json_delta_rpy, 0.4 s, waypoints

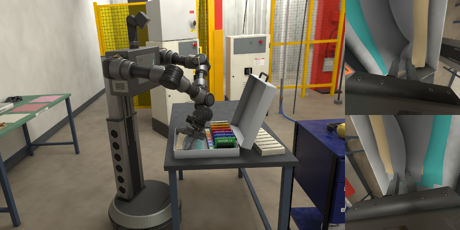R 486 -193 34, -41 -17 -90, 79 44 -44, 19. L 429 -20 34, -36 -3 -93, -93 5 36, 19. Base. Camera 1057 -1415 662, -45 84 -31, 89 46 -6

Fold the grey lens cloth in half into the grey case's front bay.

{"right": {"position": {"x": 0.7, "y": 0.6, "z": -1.6}}, "left": {"position": {"x": 1.2, "y": -0.3, "z": -1.2}}, "base": {"forward": -0.1, "left": 0.0, "turn_left": 0.0}}
